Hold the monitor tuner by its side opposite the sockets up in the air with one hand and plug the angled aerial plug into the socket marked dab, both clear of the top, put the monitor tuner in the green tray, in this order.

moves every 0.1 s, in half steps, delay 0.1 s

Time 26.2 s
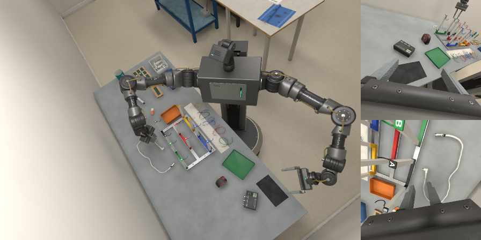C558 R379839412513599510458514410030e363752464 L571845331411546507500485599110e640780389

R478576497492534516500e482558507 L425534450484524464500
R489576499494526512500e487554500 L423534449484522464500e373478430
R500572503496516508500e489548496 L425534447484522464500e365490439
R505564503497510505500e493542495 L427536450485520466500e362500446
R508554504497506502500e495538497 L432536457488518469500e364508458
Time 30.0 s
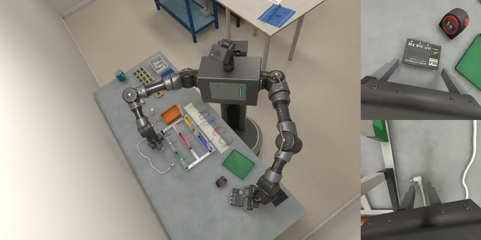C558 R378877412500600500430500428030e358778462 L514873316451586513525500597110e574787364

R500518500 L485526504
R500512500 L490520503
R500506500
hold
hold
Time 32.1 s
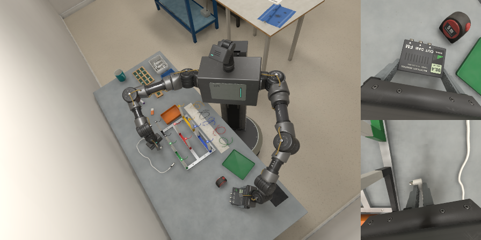C558 R376874412500600500430500428010e358778464 L511873317451586513525500597100e572787364

R495396458500506497500e512440480 L495400504497498500500
R517408438499510496500e522434454 L487400506492496499500
R536424423498512497500 L476404509486496498500e529426508
R554450414496514495500 L466420512478494497500e526434510
R563466409496514495500 L454436513470490498500e520448509
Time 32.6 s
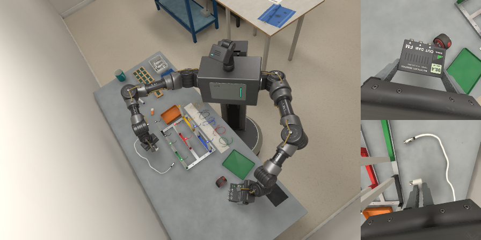C558 R378850398503600498426501433010e361766458 L508849318452588505522507597100e579771365

R569482407497516492500 L450462514468488498500e511466507
R574488403497516492500 L450478514468488498500e498478504
R575490405497516492500 L453490515469490496500e484484502
R576490406495516494500 L451494516468490498500e476488502
R575490407495516494500 L451496516468490498500e466488502
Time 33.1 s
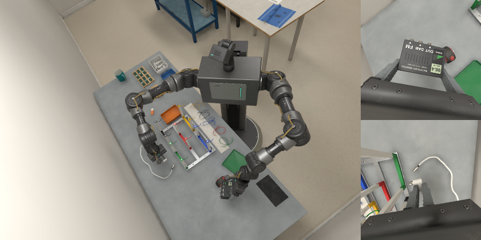C558 R395846376508600496418504443010e372762438 L496841321455587477514532594100e580762366

R573490409495516494500 L452496517468488498500
R572490407494516492500 L453494515468488498500
R573490406494516492500 L453494515466488496500
R575490407495516494500 L453494515466490496500
R575490407495514494500 L452494517469490496500
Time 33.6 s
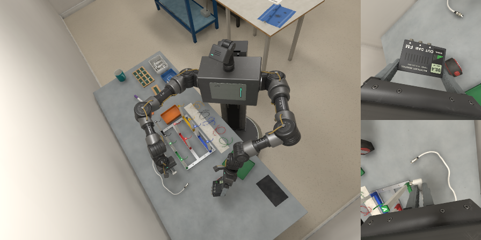C558 R413844353513599491411507455010e386763420 L485841325461577450506556582100e569760367

R575488412495514494500 L454494516469490496500
R574488416496514495500 L457494514472490497500e417500518
R569490430496512495500 L459494512475492497500e421502520
R565490443498510497500 L463494511479492499500e427504520
R556492461496508498500 L466496509482494499500
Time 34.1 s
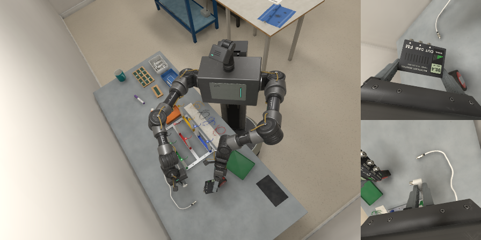C558 R429842335516598487407510464010e408764405 L475840328467566432502573569100e550760370

R550492476497506500500 L469498506486494498500
R535494490 L476500502492496499500
R526496497 L481500502
R511498501 L490500500
R507498502
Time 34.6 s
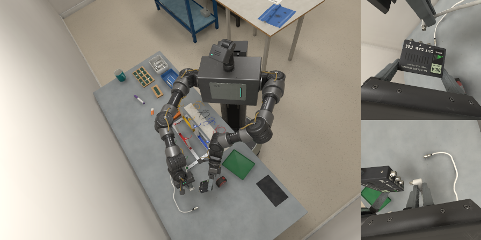C558 R440840329516597485406511468010e418765400 L468840329471559425500579561100e539762374

hold
L501498502497500500500
hold
hold
hold
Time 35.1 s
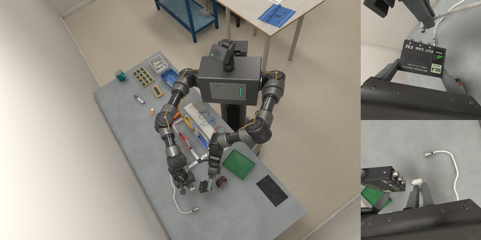C558 R440840329516597485406511468010e418765400 L467840329471558424501580560100e538763374

hold
R509502495499500498500
R518506491
R523508487
R520506489
R516502495
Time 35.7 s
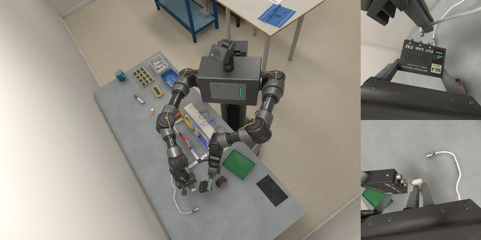C558 R442841328517597484406511468010e420766399 L467840329471558424501580560100e538763374

R512500498
hold
hold
hold
hold
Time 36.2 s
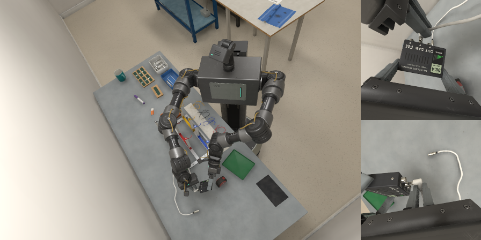C558 R445841327517597484406511468010e422766399 L467840329471558424501580561100e538763374

hold
hold
hold
hold
hold
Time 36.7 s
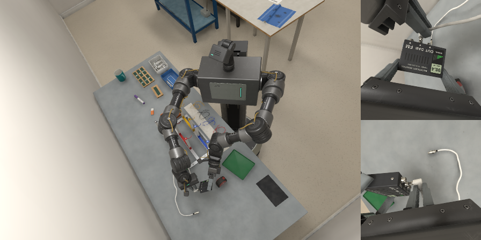C558 R445841327517597484406511468010e422766399 L467840329471558424501580561100e538763374

R504498502
R508498504500498500500
R511496504502502499500
R511498504503512498500
R512498506503518498500
R512498508503518498500
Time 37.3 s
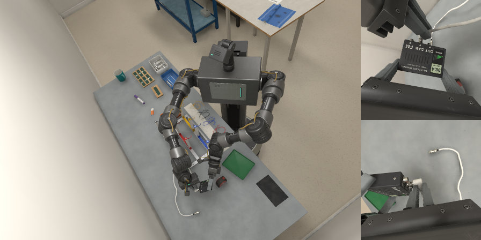C558 R446841327517597485405512471010e423766398 L468840329471558424500580560100e539763374

R512498508503512498500
R512498506
R511498504
R508498501
hold
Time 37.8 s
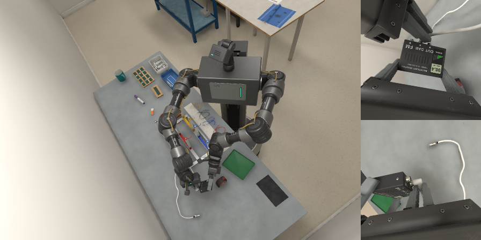C558 R448841328517597485403514480010e422766399 L468840329471558424501580560100e539763374

hold
hold
R501498502499498498510
R501496502499498498507
R498478504
